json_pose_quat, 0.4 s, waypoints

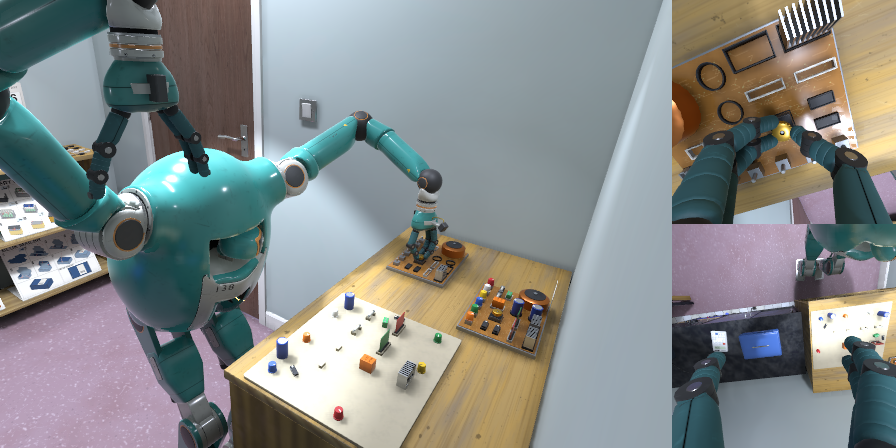R 330 -291 448, 0 0 -100, 0 100 0, 126, tips 0 -75 146, 12 74 147, -12 74 147. L 395 503 43, 3 -2 -100, -34 -94 1, 12, tips 0 15 145, 12 -14 146, -12 -14 146. Base. Camera 850 -575 624, -54 74 -40, 79 61 5
{"right": {"position": [0.330, -0.291, 0.448], "rotation": [0.000, 0.001, 1.000, 0.000], "gripper": 0.126, "thumb": [0.000, -0.075, 0.146], "index": [0.012, 0.074, 0.147], "middle": [-0.012, 0.074, 0.147]}, "left": {"position": [0.395, 0.503, 0.043], "rotation": [0.006, 0.985, -0.170, 0.016], "gripper": 0.012, "thumb": [0.000, 0.015, 0.145], "index": [0.012, -0.014, 0.146], "middle": [-0.012, -0.014, 0.146]}, "base": [0.000, 0.000, 0.000]}

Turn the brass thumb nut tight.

{"left": {"position": [0.394, 0.505, 0.044], "rotation": [0.000, 0.861, -0.508, 0.020], "gripper": 0.000, "thumb": [0.000, 0.002, 0.139], "index": [0.012, -0.007, 0.143], "middle": [-0.012, -0.006, 0.143]}}
